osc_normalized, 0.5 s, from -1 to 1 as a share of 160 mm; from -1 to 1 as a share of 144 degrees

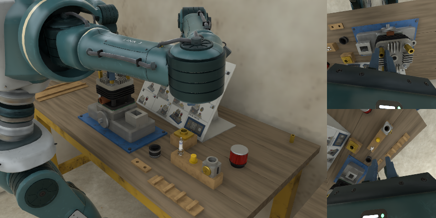R 322 -331 263, 1 0 -100, -60 -80 0, 22. L 312 33 229, -1 1 -100, 34 94 0, 13. Base. Camera -238 -821 619, 61 65 -46, 73 -69 0

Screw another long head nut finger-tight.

[0.000, 0.000, 0.000, 0.000, 0.000, 0.000, 0.60, 0.001, -0.001, -0.001, -0.003, -0.001, -0.437, 1.00, 0.000, 0.000, 0.000]
